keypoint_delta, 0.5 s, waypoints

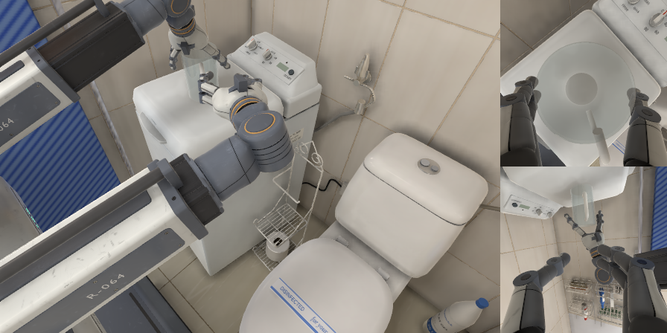R -47 357 530, -30 23 93, -95 -5 -30, 39, tips 0 -29 146, 12 28 147, -12 27 147. L -136 466 774, 9 89 44, 99 -4 -13, 126, tips 0 76 146, 12 -74 146, -12 -74 147. Camera 1418, 1 76 65, 100 -1 0

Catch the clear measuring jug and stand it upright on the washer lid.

R500500500504500501496500498t500500500i500499500m500500500 L500478500t500500500m500500500
